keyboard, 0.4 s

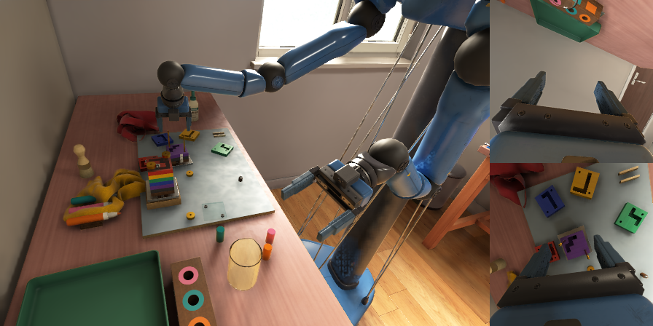R -202 475 842, -8 94 34, 97 0 23, 83. L 146 360 355, -81 31 -49, 55 13 -83, 94. Base. Camera 626, 6 59 81, 100 -9 0

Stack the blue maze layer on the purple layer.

R> a18 f20 w31 k14 e20
